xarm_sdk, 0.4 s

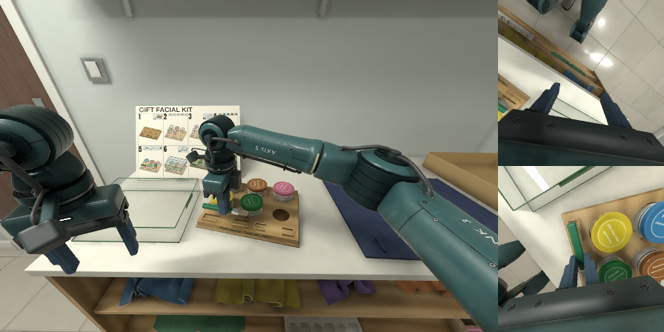R 469 71 74, 1 0 -100, 98 -22 0, 13. L 298 249 124, 0 1 -100, -38 92 1, 77. Base. Camera 120 1 399, 87 1 -49, 1 -100 0
right.set_servo_cartesian([469.5, 70.6, 73.9, 179.7, -0.3, 77.5])
right.set_gripper_position(102)
left.set_servo_cartesian([297.8, 249.3, 124.3, 179.5, 0.0, -157.6])
left.set_gripper_position(591)
base.move(0.0, 0.0, 0.0)

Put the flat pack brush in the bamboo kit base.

right.set_servo_cartesian([469.8, 71.5, 47.7, 187.4, -4.5, 76.6])
right.set_gripper_position(64)
left.set_servo_cartesian([297.9, 249.2, 124.0, 179.5, -0.1, -157.6])
base.move(0.2, -0.2, 0.0)
